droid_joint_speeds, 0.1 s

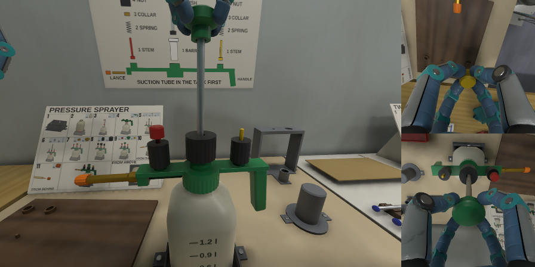R joints 116 34 -72 93 -62 95 -143, 367 -13 402, -1 0 -100, 66 75 0, 34, tips 0 -23 123, 24 0 123, 0 24 122, -23 0 123. L joints 99 76 -69 131 -65 91 -47, 320 231 331, -1 0 -100, -57 -82 0, 14, tips 0 12 123, 13 0 122, 0 -15 123, -14 0 122. Torso joints 434. Base. Head -2 17. Camera 170 -4 322, 95 -4 -30, -4 -100 0

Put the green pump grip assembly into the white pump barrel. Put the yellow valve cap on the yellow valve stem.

[-0.11, 0.00, -0.04, 0.17, -0.09, -0.13, 0.09, 0.85, 0.000, 0.000, 0.000, 0.000, 0.000, 0.000, 0.000, 0.000, 0.000, 0.000, 0.000, 0.000, 0.00, 0.00, 0.00, 0.00, 0.00, 0.00, 0.00, 1.00, 0.000, 0.000, 0.000, 0.000, 0.000, 0.000, 0.000, 0.000, 0.000, 0.000, 0.000, 0.000, 0.000, 0.000, 0.000, 0.00, 0.00, 0.00]
